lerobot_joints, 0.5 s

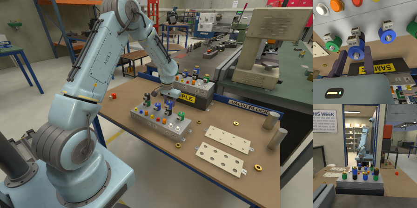R joints -12 40 -15 103 4 45 -24, 576 20 141, 0 0 -100, -3 100 0, 44. Torso joints 516. Base. Camera -3 -343 572, 67 50 -55, 60 -80 0
{"j1.pos": -12.5, "j2.pos": 40.3, "j3.pos": -14.7, "j4.pos": 103.1, "j5.pos": 4.0, "j6.pos": 44.5, "j7.pos": -24.2, "grip.pos": 61, "t1.pos": 515.6, "forward.pos": 0.0, "left.pos": 0.0, "turn_left.pos": 0.0}

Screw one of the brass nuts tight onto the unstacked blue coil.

{"j1.pos": -12.9, "j2.pos": 38.8, "j3.pos": -15.3, "j4.pos": 102.4, "j5.pos": 2.6, "j6.pos": 47.1, "j7.pos": -24.3, "grip.pos": 65, "t1.pos": 515.6, "forward.pos": 0.0, "left.pos": 0.2, "turn_left.pos": 0.0}
